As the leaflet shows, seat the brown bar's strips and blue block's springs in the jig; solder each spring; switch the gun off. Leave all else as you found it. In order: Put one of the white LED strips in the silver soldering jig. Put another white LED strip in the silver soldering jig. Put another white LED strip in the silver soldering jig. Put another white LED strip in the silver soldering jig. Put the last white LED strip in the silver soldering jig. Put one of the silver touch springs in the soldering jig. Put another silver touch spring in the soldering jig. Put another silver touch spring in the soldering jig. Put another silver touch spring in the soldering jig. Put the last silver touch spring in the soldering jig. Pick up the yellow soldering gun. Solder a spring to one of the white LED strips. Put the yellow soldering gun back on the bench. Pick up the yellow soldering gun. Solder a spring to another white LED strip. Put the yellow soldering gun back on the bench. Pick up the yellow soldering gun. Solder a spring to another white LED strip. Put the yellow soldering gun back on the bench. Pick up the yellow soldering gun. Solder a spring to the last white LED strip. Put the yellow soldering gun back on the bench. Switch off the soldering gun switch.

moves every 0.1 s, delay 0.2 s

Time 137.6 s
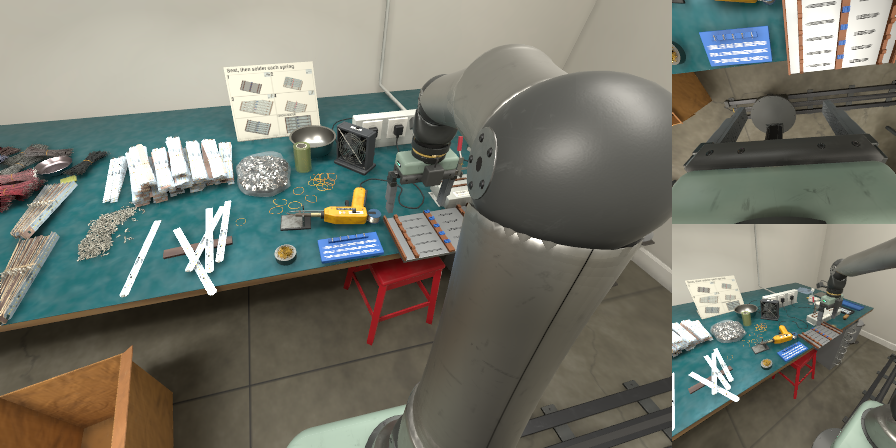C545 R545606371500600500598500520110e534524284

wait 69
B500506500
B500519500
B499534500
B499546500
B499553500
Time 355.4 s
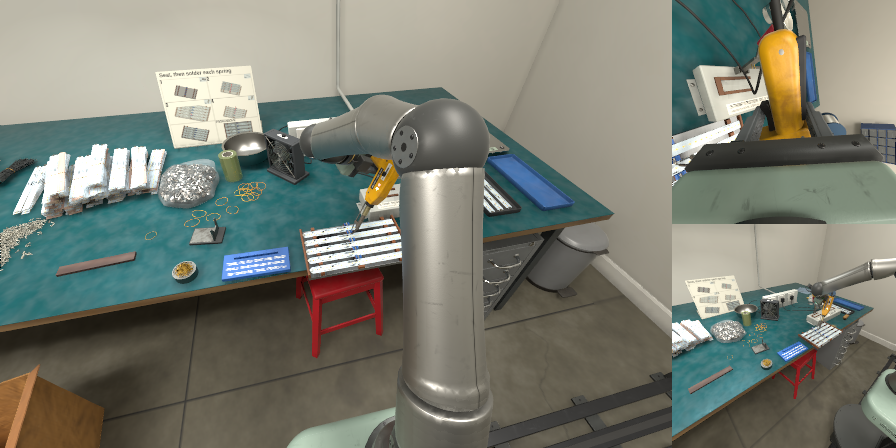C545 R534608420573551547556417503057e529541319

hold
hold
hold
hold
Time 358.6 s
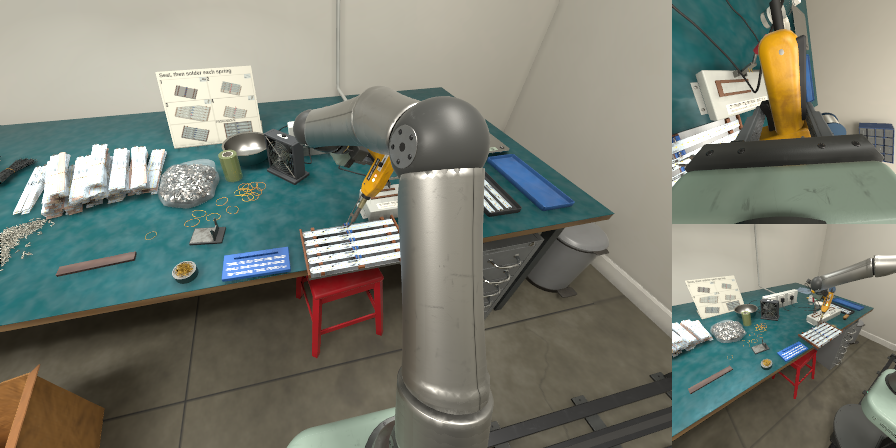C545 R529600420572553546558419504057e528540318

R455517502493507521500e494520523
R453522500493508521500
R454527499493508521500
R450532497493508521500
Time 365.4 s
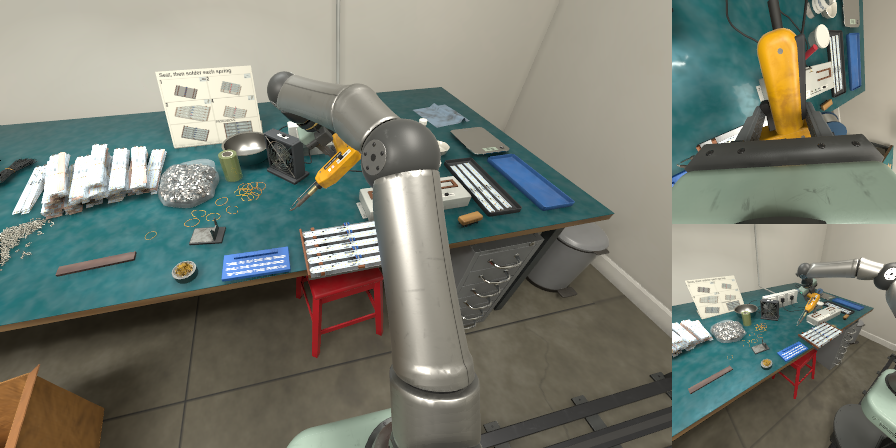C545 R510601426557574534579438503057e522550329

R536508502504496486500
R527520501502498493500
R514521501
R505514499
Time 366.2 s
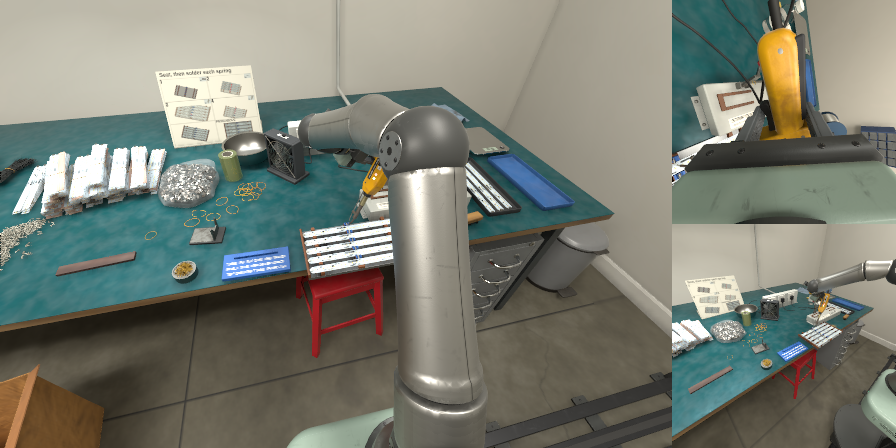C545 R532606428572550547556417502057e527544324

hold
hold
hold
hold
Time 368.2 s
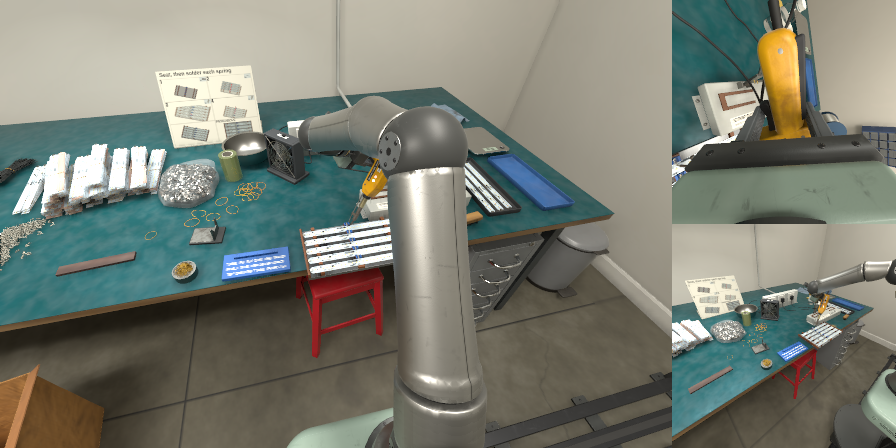C545 R532608428572550547556417502057e526545324

hold
R501500500
R500500500501500499500
hold
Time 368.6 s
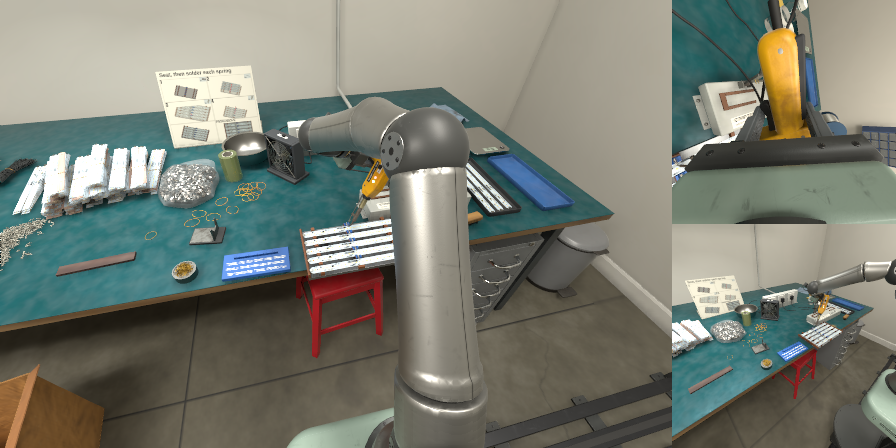C545 R532608428572551547556417502057e527545325

hold
hold
hold
hold
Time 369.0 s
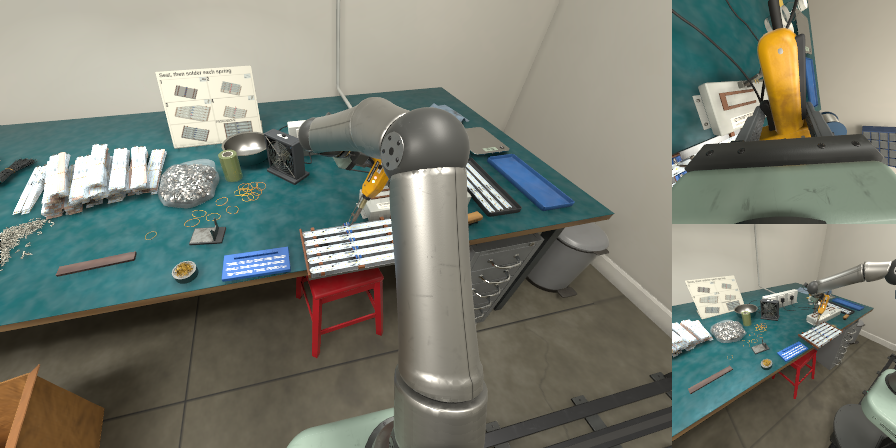C545 R532608428572551547556417502057e527545325

hold
hold
hold
hold
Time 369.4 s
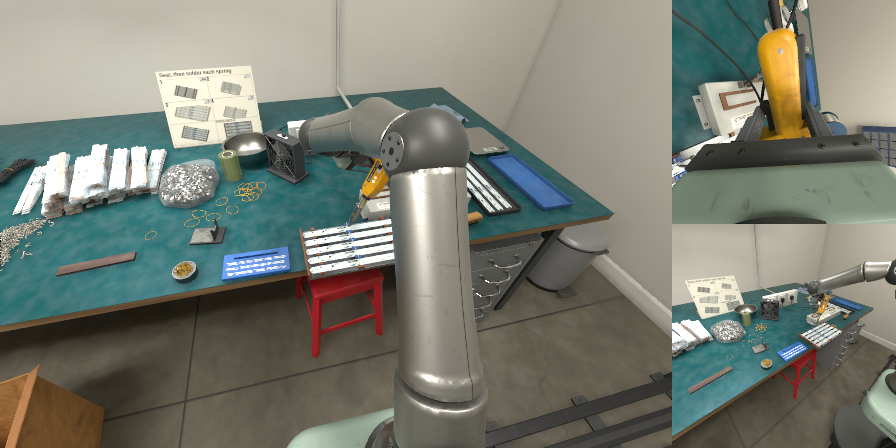C545 R532608428572551547556417502057e527545325

hold
hold
hold
hold
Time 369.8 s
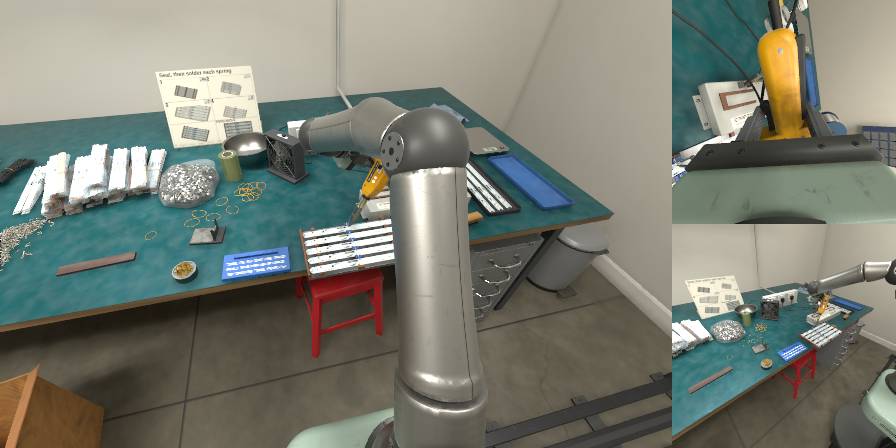C545 R532608428572551547556417502057e527545325

hold
hold
hold
hold
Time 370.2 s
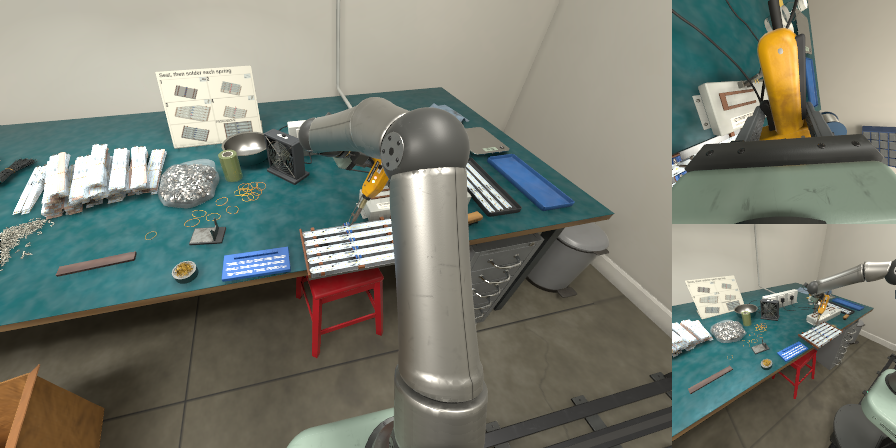C545 R532608428572551547556417502057e527545325

hold
hold
hold
hold
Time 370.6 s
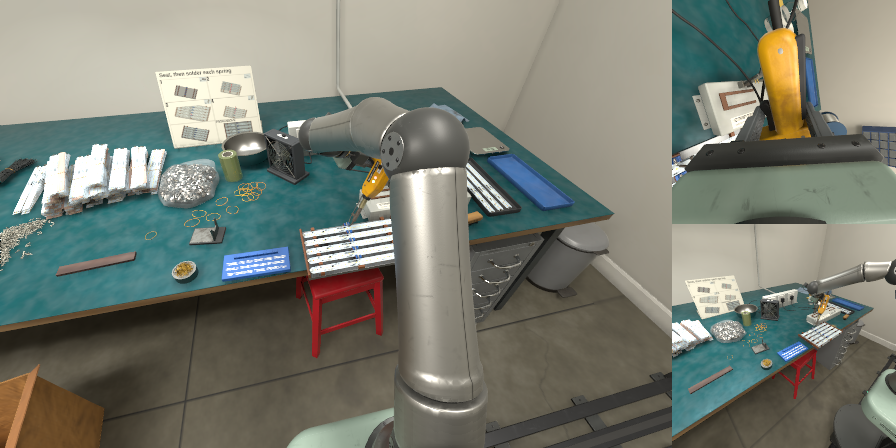C545 R532608428572551547556417502057e527545325

R500498500
R500496500
R500493500
R500490500
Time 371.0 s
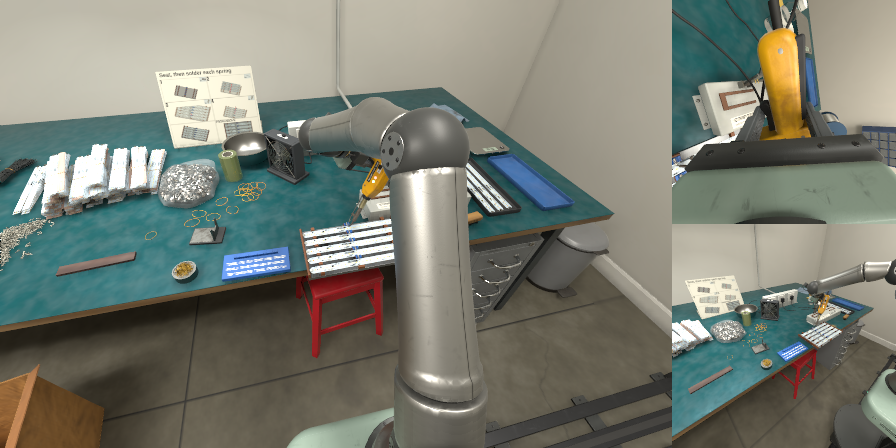C545 R532608428572550547556417502057e527545325

hold
R500497500
hold
hold
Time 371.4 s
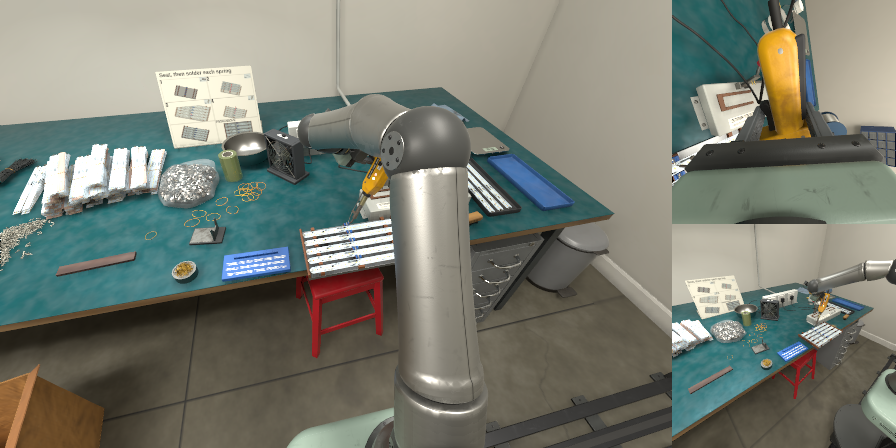C545 R532605428572550548556417502057e527544324

hold
hold
hold
hold
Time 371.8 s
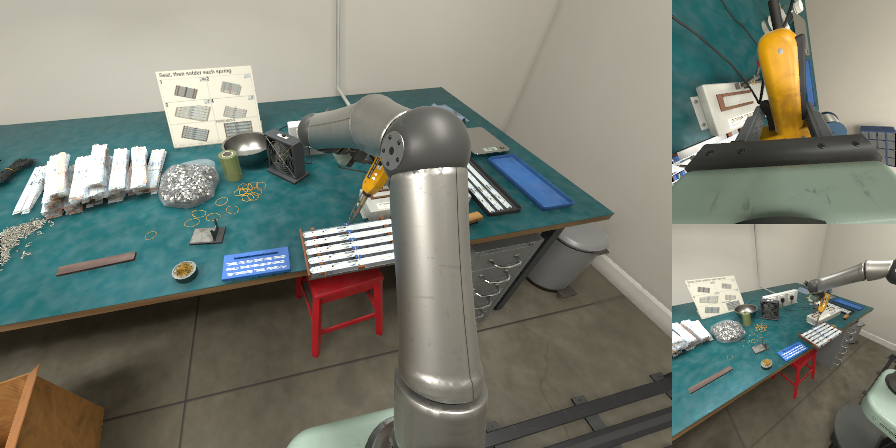C545 R532605428572550548556417502057e527544324

hold
hold
hold
hold
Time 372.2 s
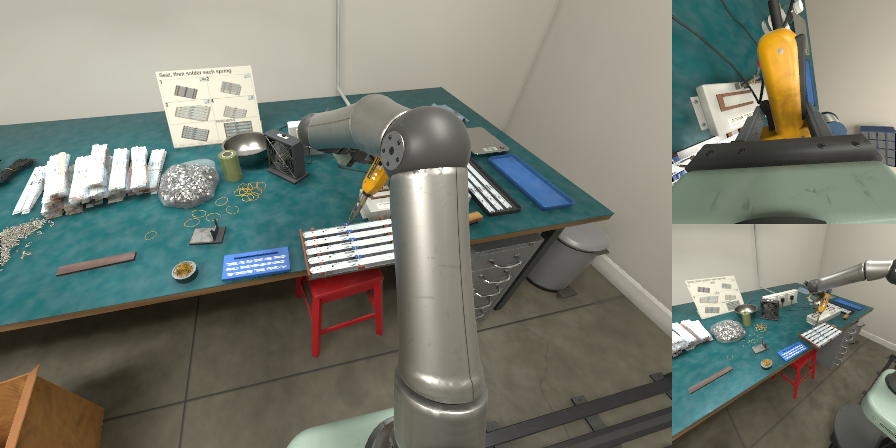C545 R532605428572550548556417502057e527544324

hold
hold
hold
hold
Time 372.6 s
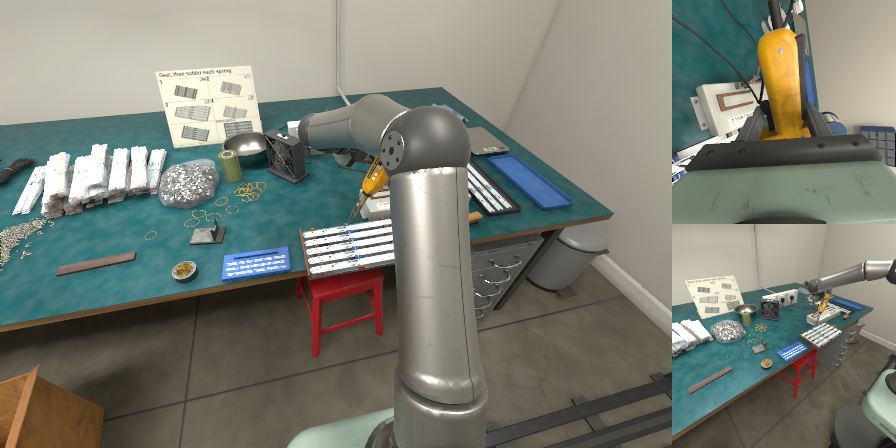C545 R532605428572550548556417502057e527544324

hold
hold
hold
hold
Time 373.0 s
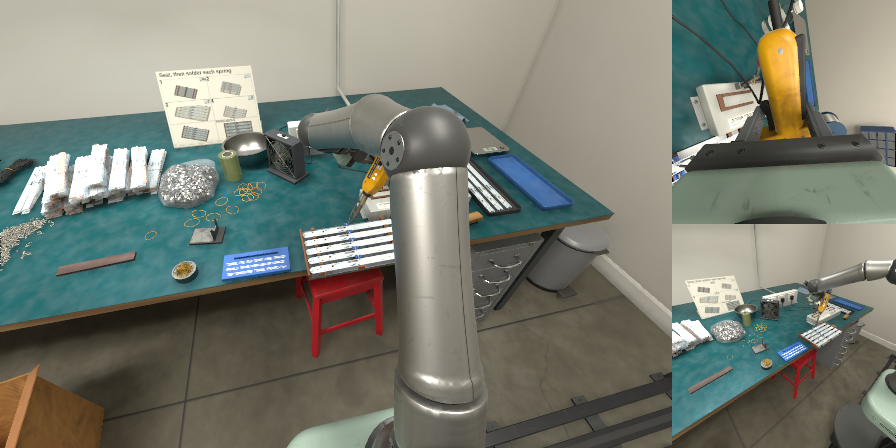C545 R532605428572550548556417502057e527544324

hold
hold
hold
hold
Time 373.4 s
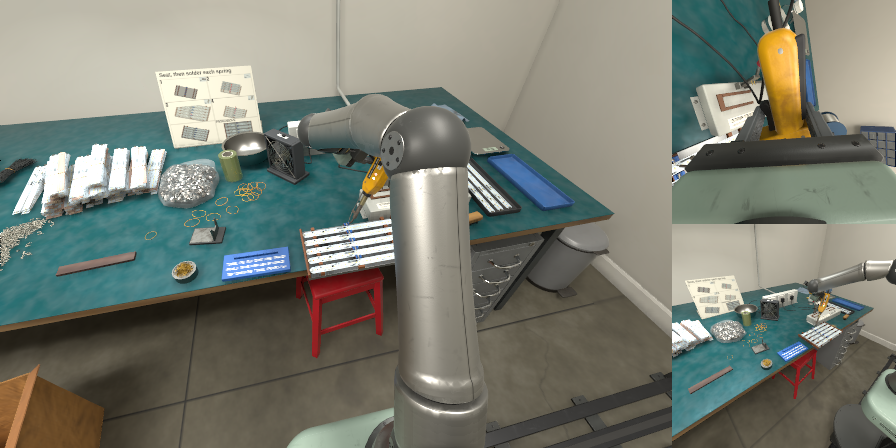C545 R532605428572550548556417502057e527544324

hold
hold
hold
hold
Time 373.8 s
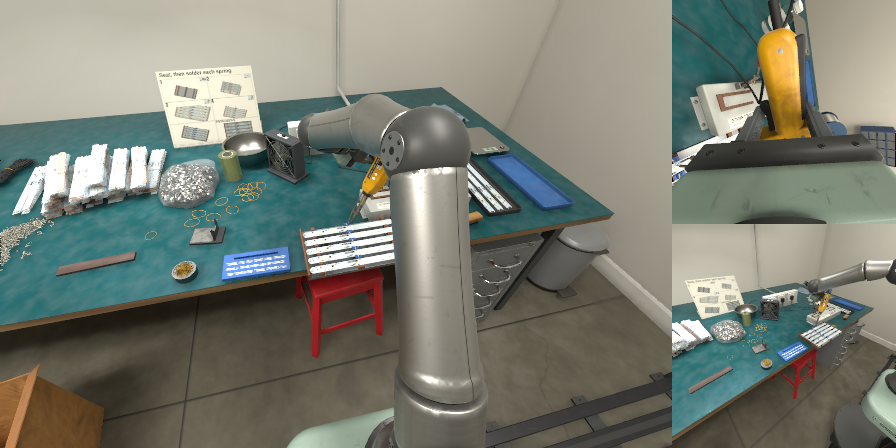C545 R532605428572550548556417502057e527544324

hold
hold
hold
hold
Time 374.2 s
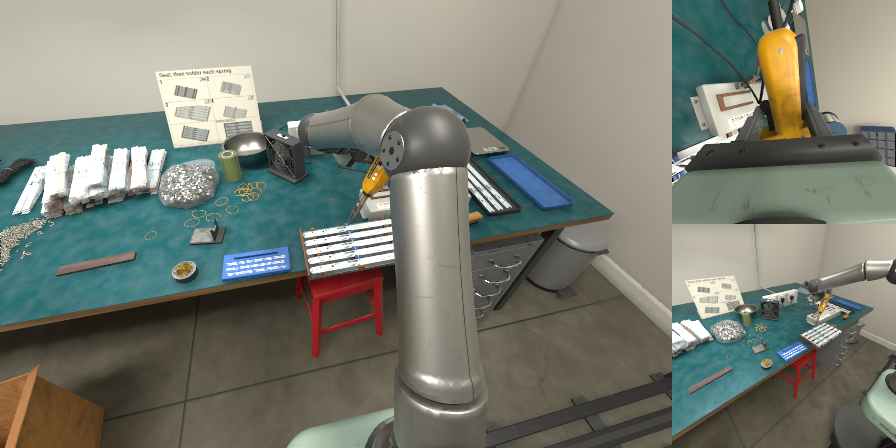C545 R532605428572550548556417502057e527544324

hold
hold
hold
hold
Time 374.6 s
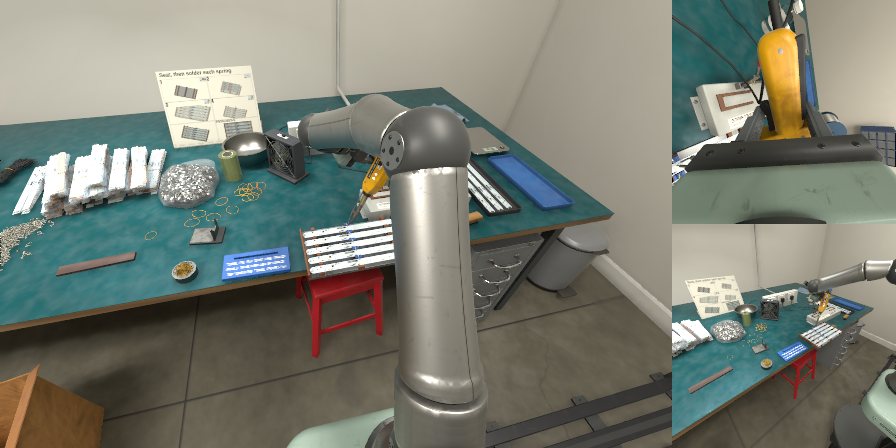C545 R532605428572550548556417502057e527544324

hold
hold
hold
hold
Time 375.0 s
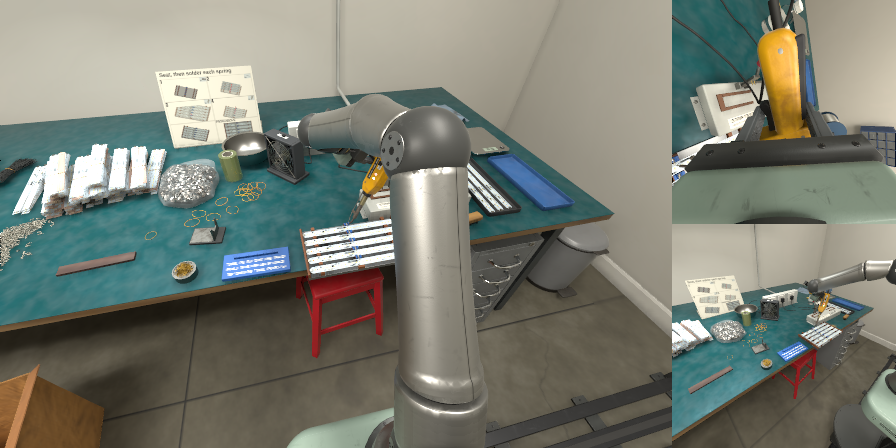C545 R532605428572550548556417502057e527544324

hold
hold
hold
R497492499
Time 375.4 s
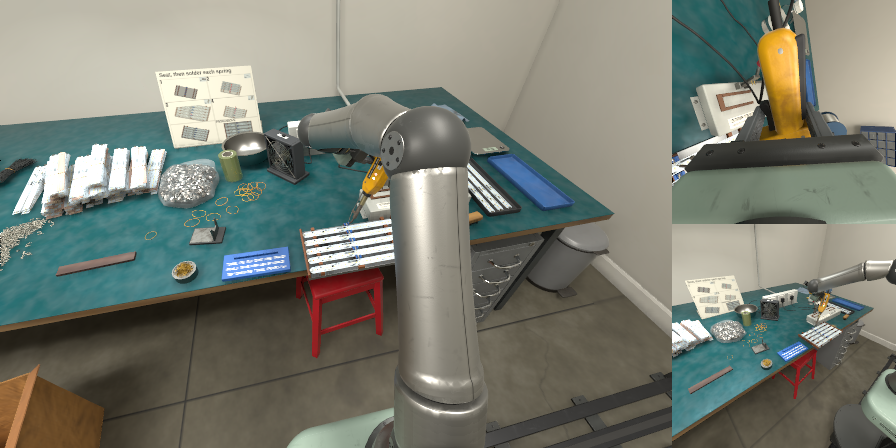C545 R532605428572550548556417502057e527544324

R491485499500501501500
R480480498498502505500
R469481498497502509500
R461492497496504514500
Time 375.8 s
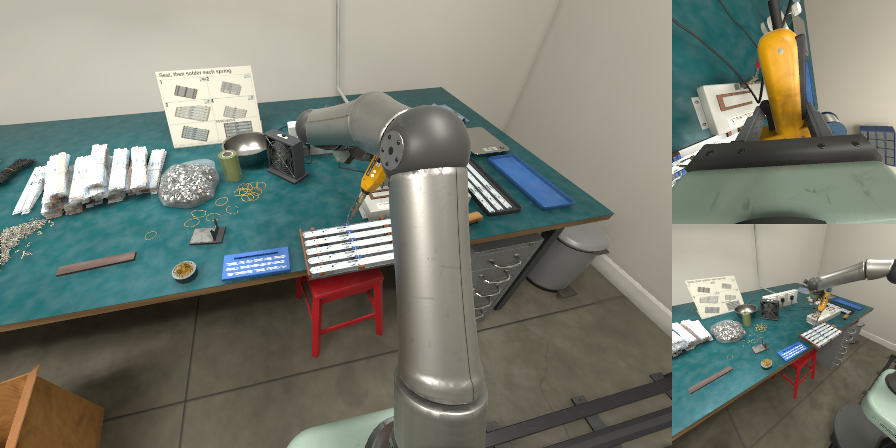C545 R530602428572550547557418501057e526544323

R457507497494507519500
R456517497493508521500
R455522495492507521500e494520519
R453527493492507521500e494521519
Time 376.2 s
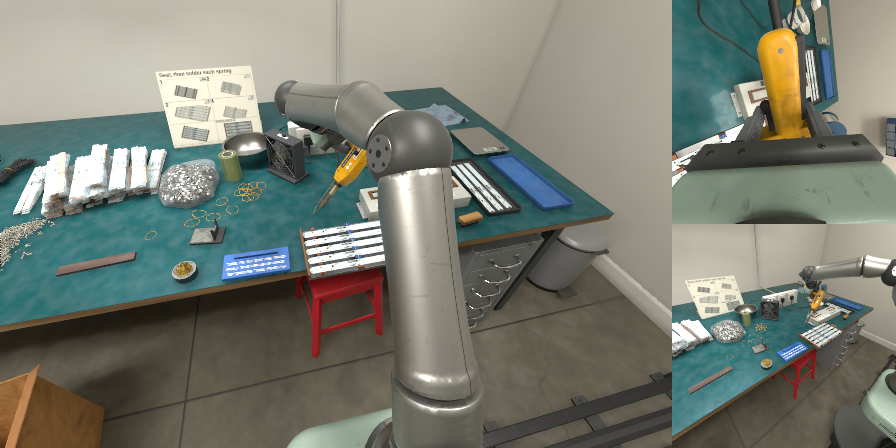C545 R517598427565565540570429503057e522547326

R452532491493508521500e493521517
R451536490493508520500e493520515
R451538489493507519500e494519514
R452540488494506518500
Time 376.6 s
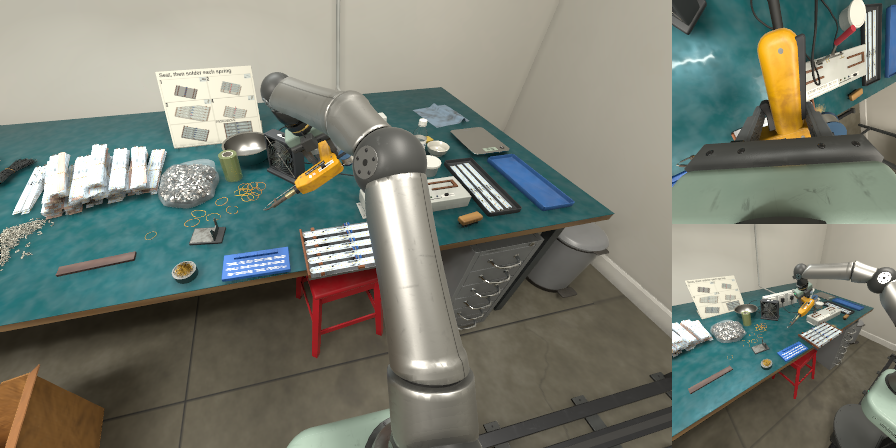C545 R493611423540589522591459499057e519556334

R454541488494506517500
R455541488493507517500
R455540488493506517500
R461539489494505515500
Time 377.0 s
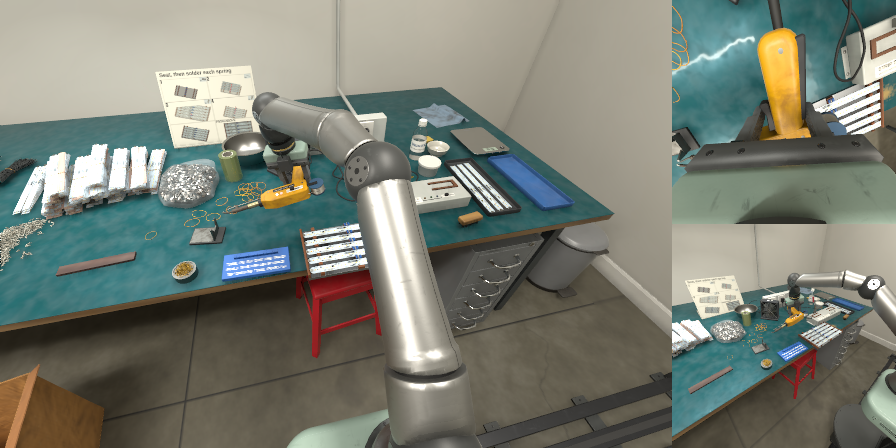C545 R472629419515598510599485492057e516565340

R469538492495504511500
R482533495497503507500
R494527498e504512507
R500519500
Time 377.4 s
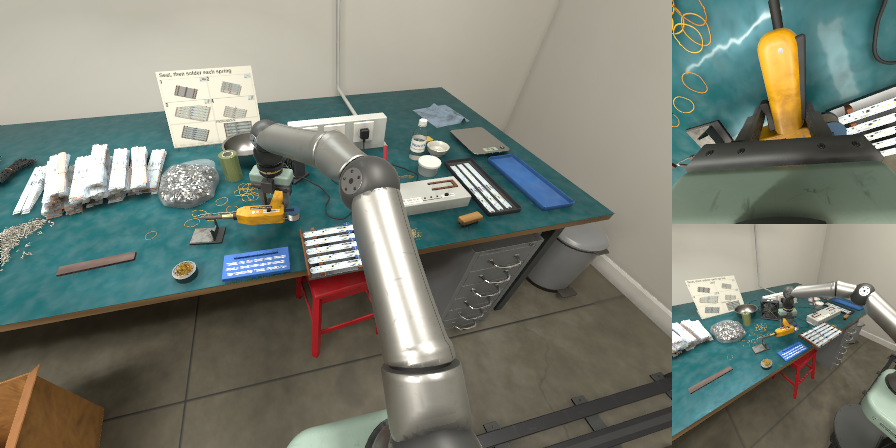C545 R454647414494600500599506484057e515574345

R500513500
R500508499
R501507500
R500504500
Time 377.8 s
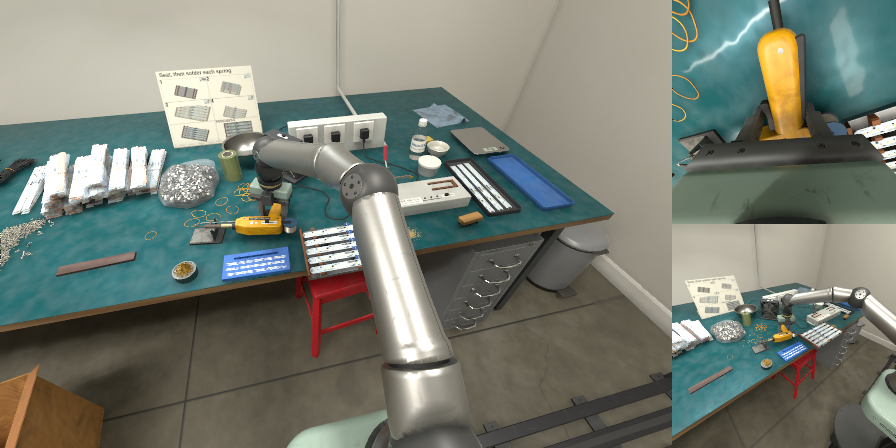C545 R453656414492600499598508483057e515578347

hold
hold
hold
R499500500500500500510
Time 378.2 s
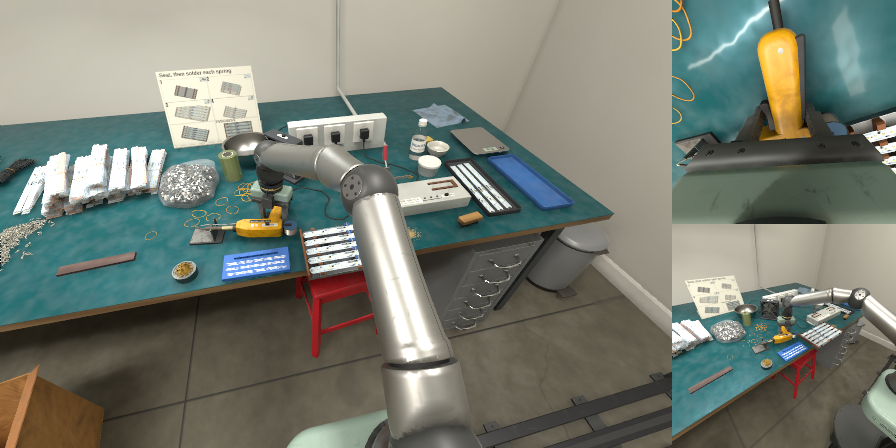C545 R453658414491600499598509483057e516578348

R498500501500500500506
R498500501500500499510
R498500500
hold
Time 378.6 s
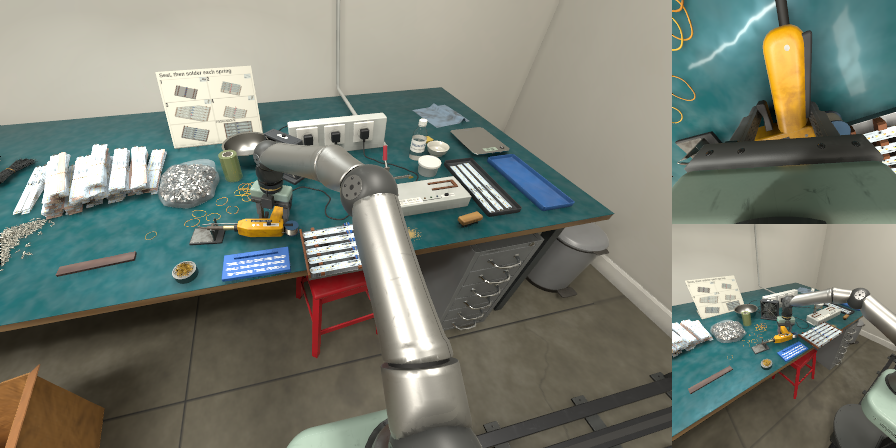C545 R452658414491600499598509483064e515579348

hold
hold
hold
R500492500
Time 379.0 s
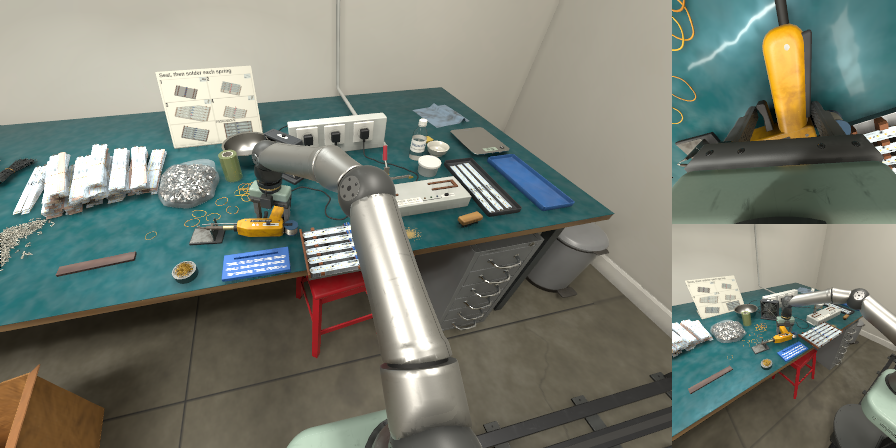C545 R452658414492600499598508483077e514579348

R501481500500500500497
R502469499500499500500
R503463496500497500460
R501472482500488500460
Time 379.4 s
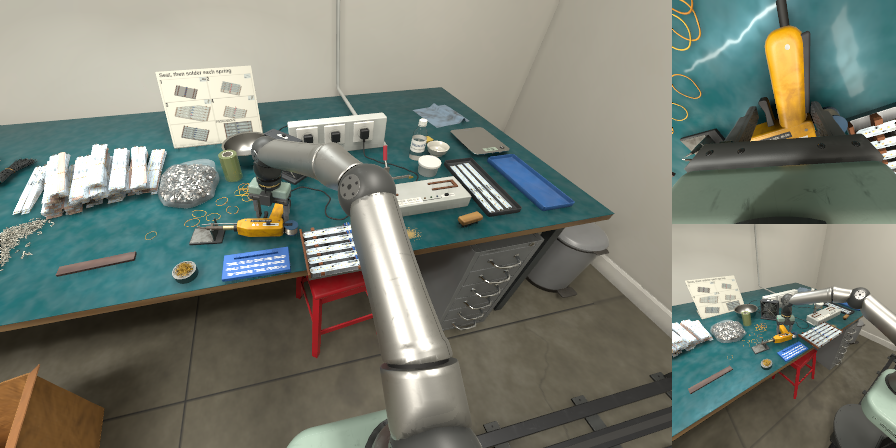C545 R452654414492600499598508483074e515577347

R498486470501480500460e515477490
R497498473501482500465e513484493
R497504482501488500500e507492496
R498504491500494500500
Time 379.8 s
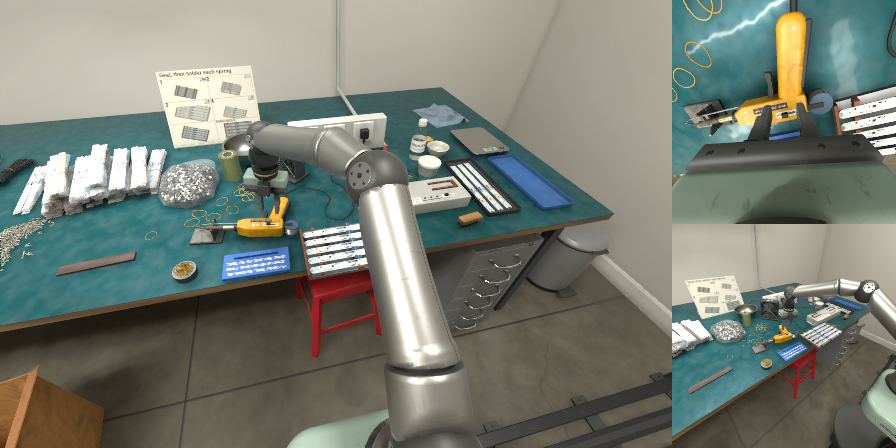C545 R452642406492600499600508500024e519568343

hold
hold
hold
hold
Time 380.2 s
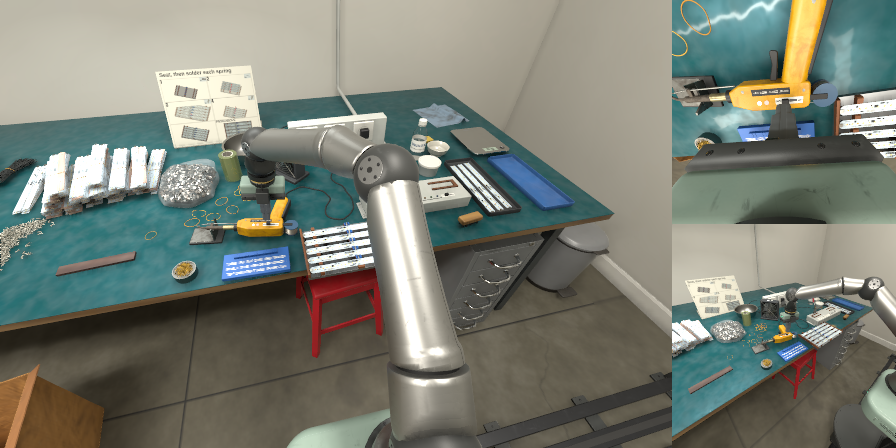C545 R451643401492600499599508512000e521566341

hold
hold
hold
hold
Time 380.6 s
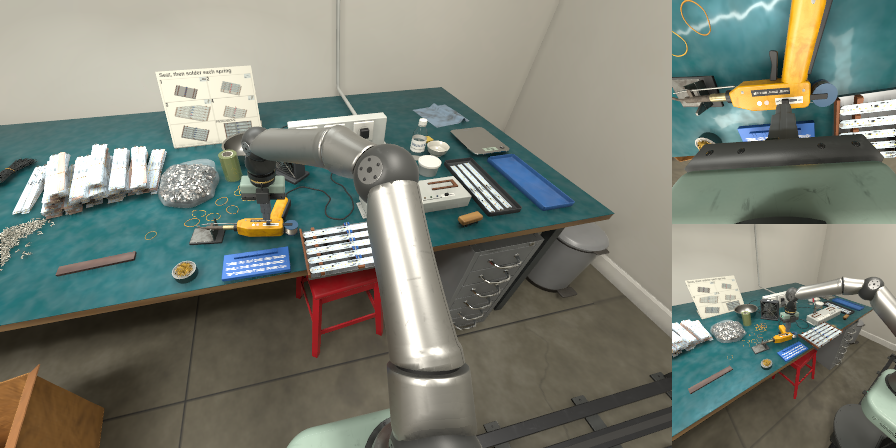C545 R451643401492600498599508512000e521566342

hold
R500507501
R501513502
R500513501
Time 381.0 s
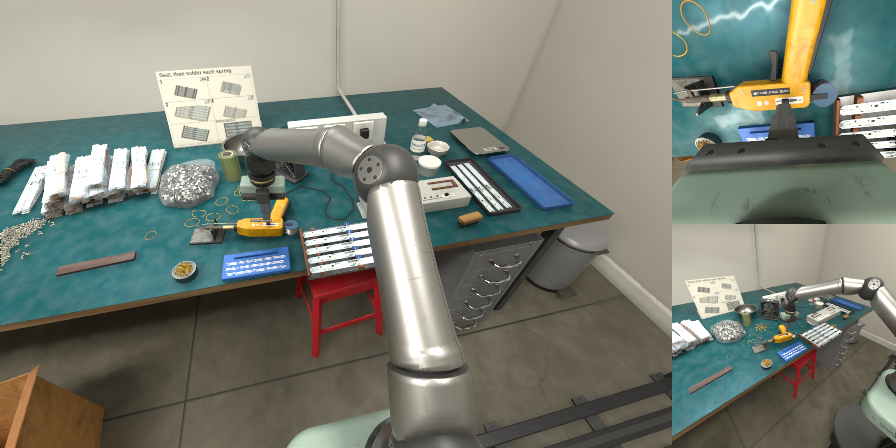C545 R451643401492600498599508511000e521566342

R500508500
R503505500
R508502501
R510502501
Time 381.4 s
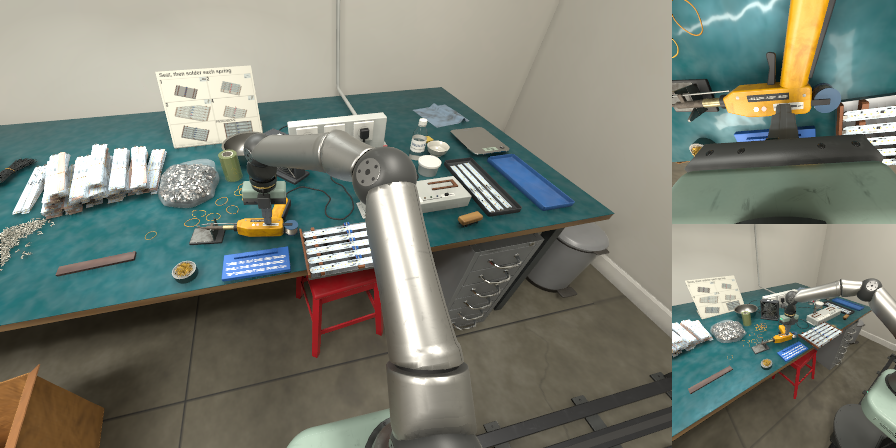C545 R451648402492600498599508512000e520568343

R509502501
hold
hold
hold
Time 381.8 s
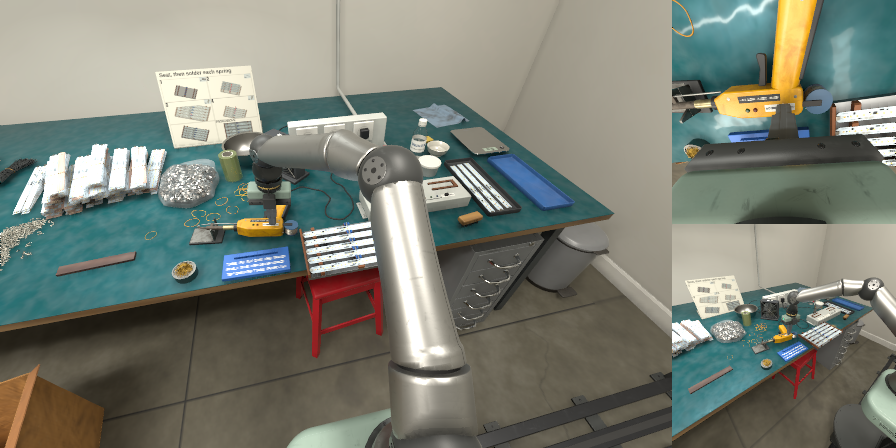C545 R455648402492600499599509511000e523567342

R502494500
R503485499500500499534
R504472494
R505464489500500500540e510481488
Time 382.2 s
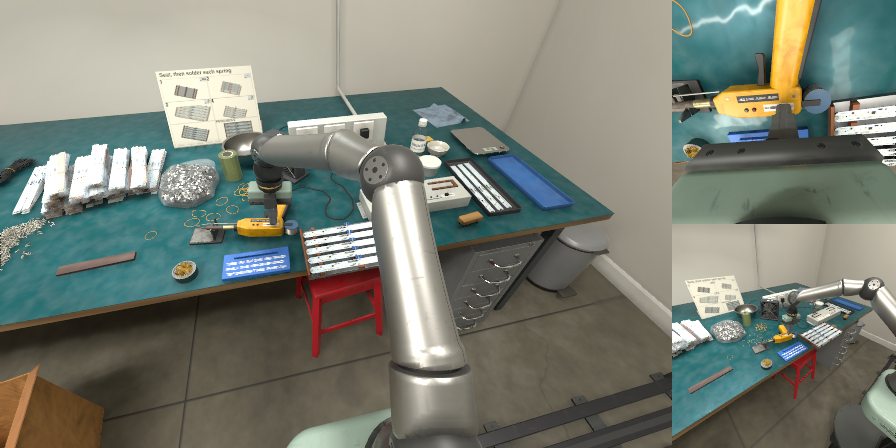C545 R455648402492600498599508511000e523566342

R507462484500500500540
R506465481500500500540
R504472484500500500526
R504483491
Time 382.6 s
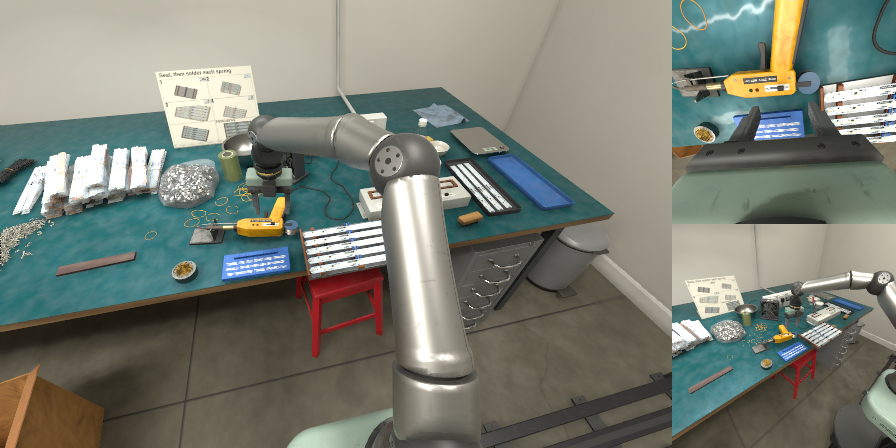C545 R458633398492600499599508511074e526558337

R502493496
hold
R499500500
hold
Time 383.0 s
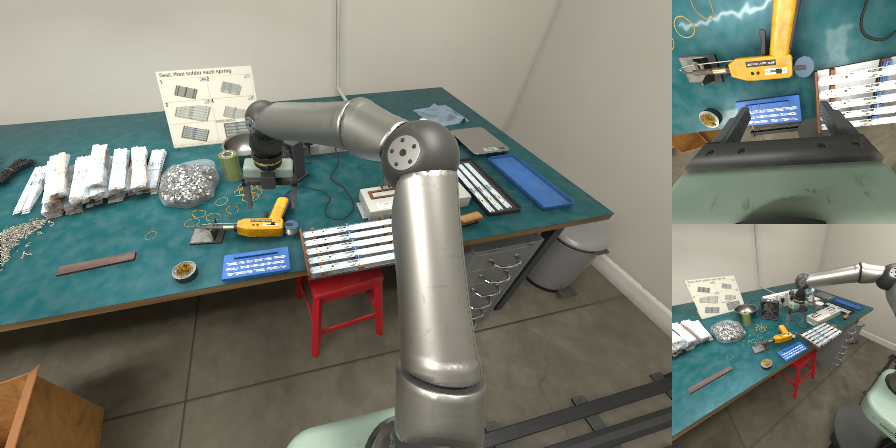C545 R459625393492600499599508511100e529552332

hold
hold
hold
hold
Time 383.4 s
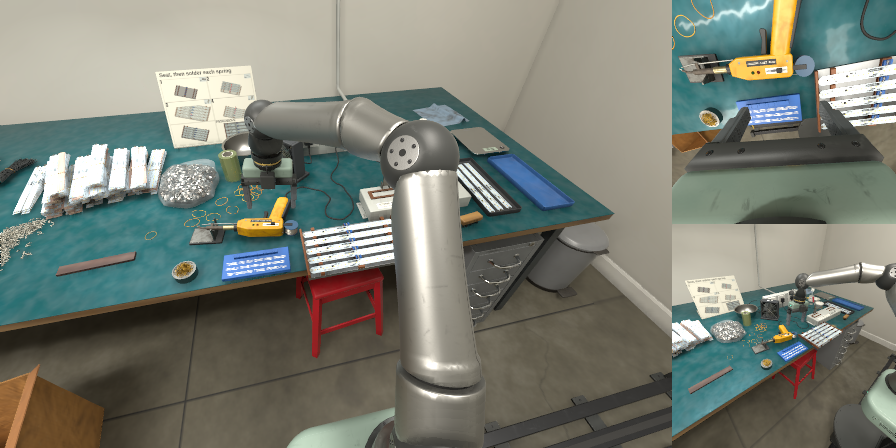C545 R459625393492600499599508511100e529552332

hold
hold
hold
hold
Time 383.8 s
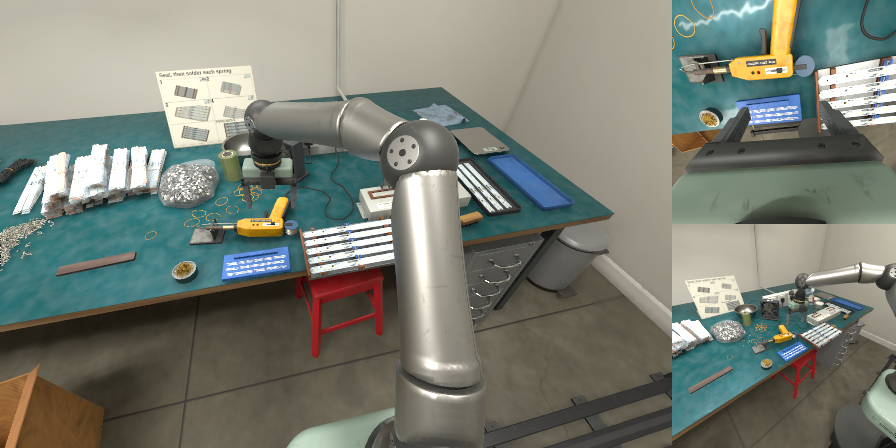C545 R459625393492600499599508511100e529552332

hold
hold
hold
hold
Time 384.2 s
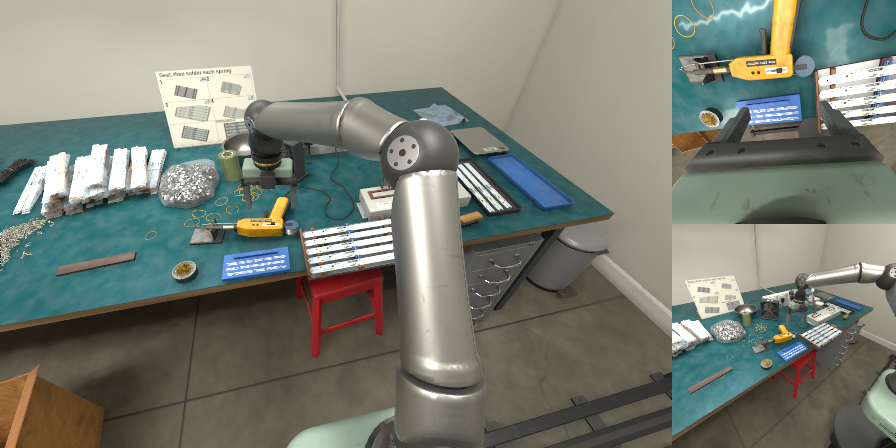C545 R459625393492600499599508511100e529552332

hold
hold
hold
hold
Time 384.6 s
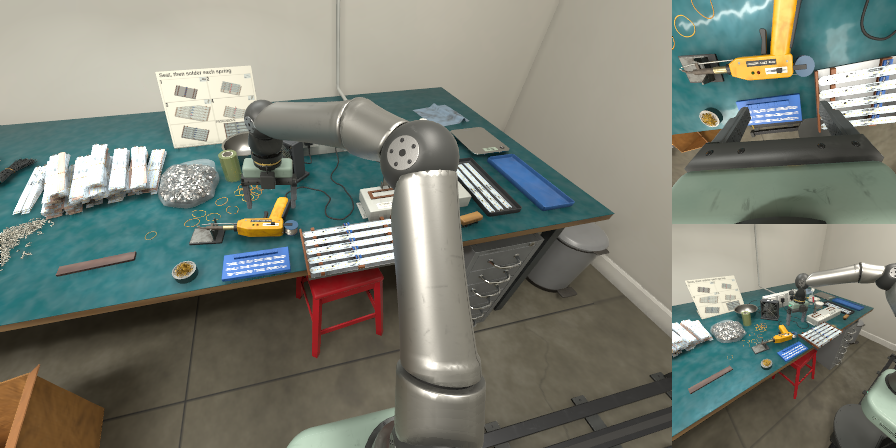C545 R459625393492600499599508511100e529552332

hold
hold
hold
hold
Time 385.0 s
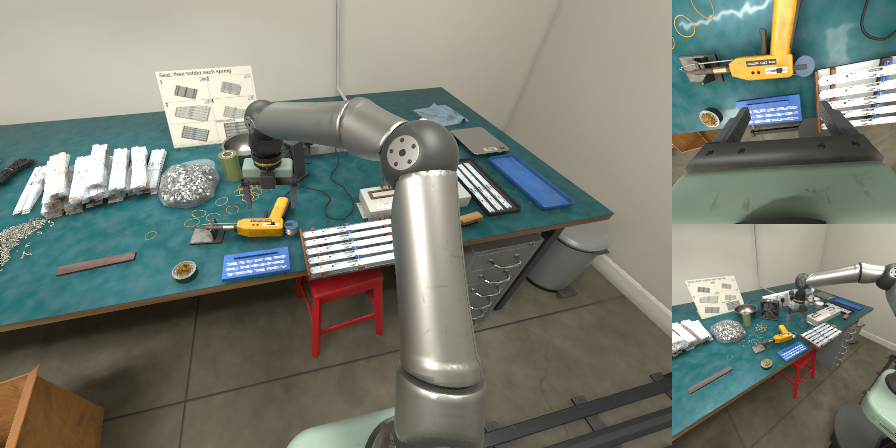C545 R459625393492600499599508511100e529552332

hold
hold
hold
hold
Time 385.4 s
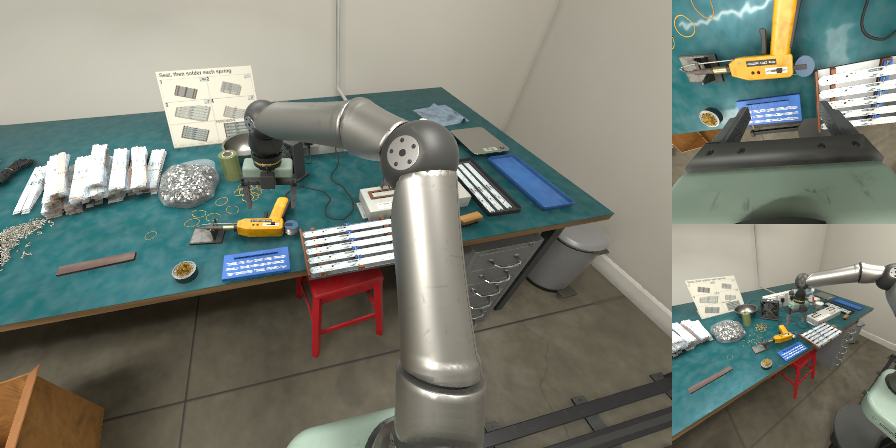C545 R459625393492600499599508511100e529552332

hold
hold
hold
hold
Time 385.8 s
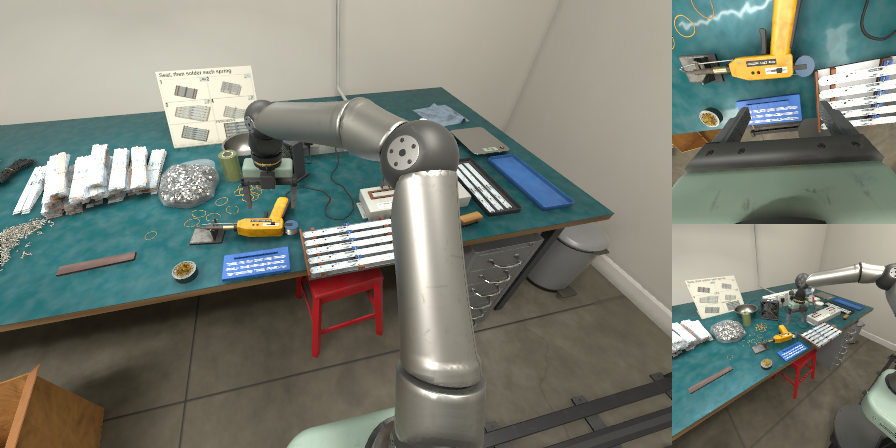C545 R459625393492600499599508511100e529552332

hold
hold
hold
hold
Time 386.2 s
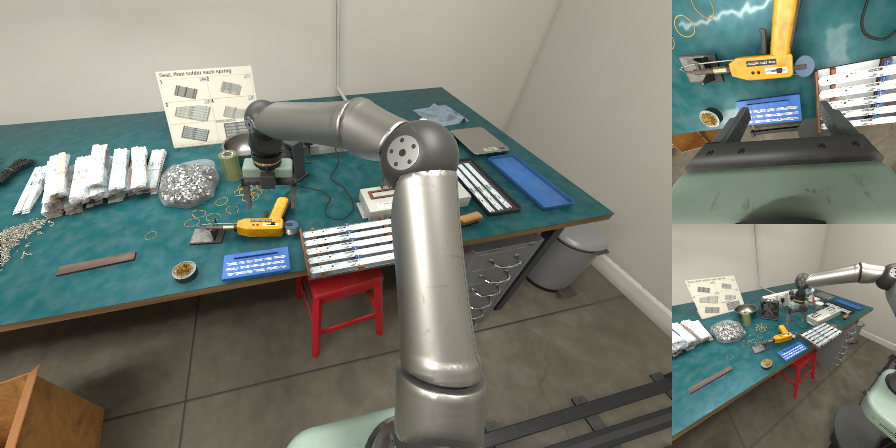C545 R459625393492600499599508511100e529552332

hold
hold
hold
hold
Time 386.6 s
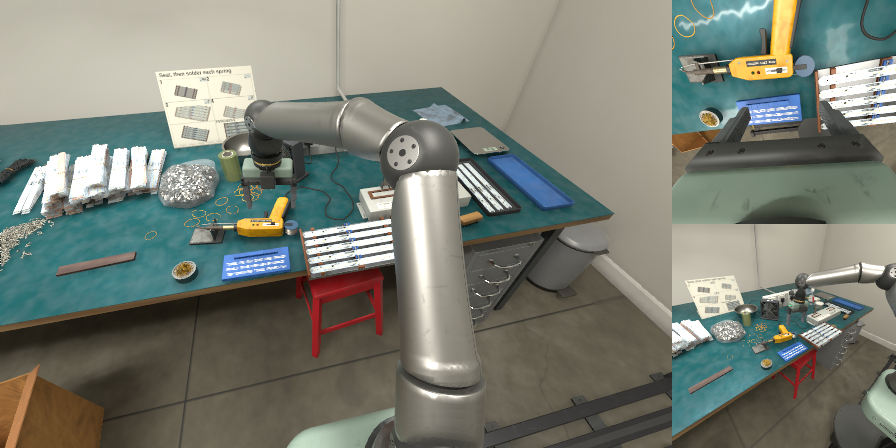C545 R459625393492600499599508511100e529552332

hold
hold
hold
hold
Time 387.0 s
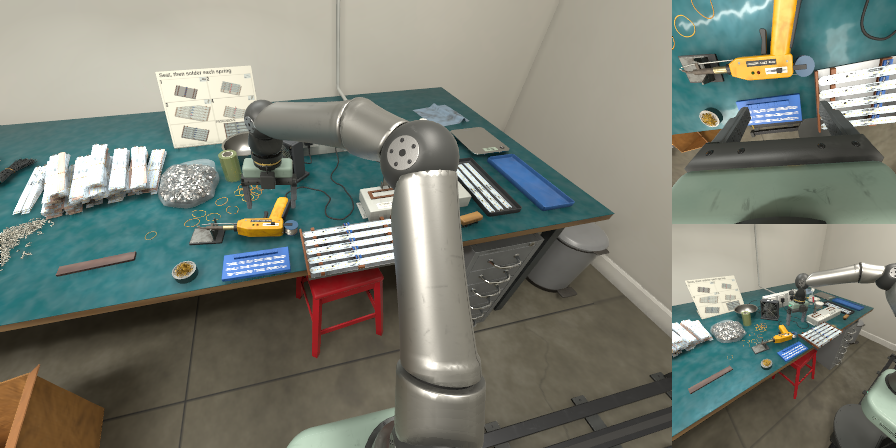C545 R459625393492600499599508511100e529552332

hold
hold
hold
hold
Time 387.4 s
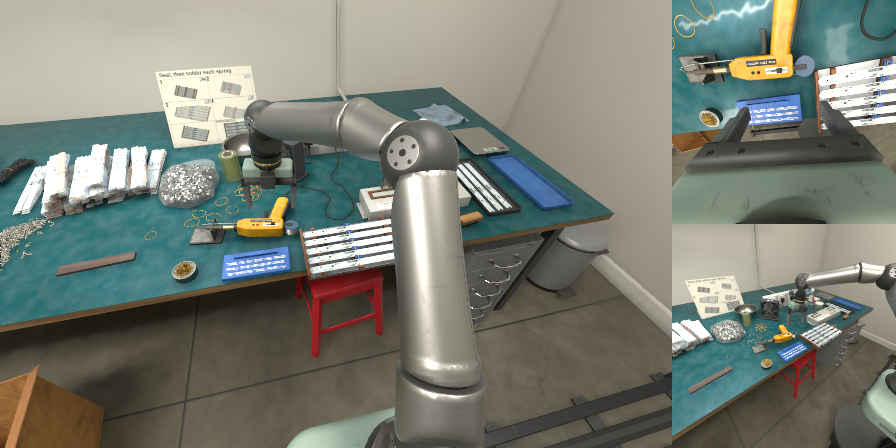C545 R459625393492600499599508511100e529552332

hold
hold
hold
hold
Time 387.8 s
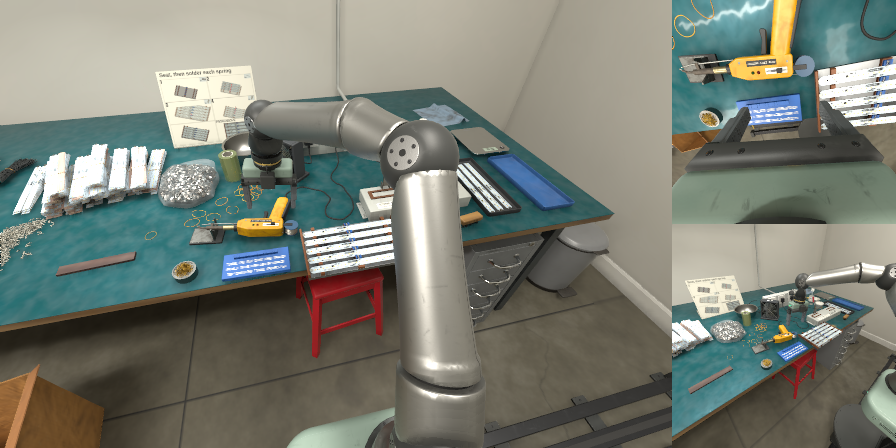C545 R459625393492600499599508511100e529552332

hold
hold
hold
hold
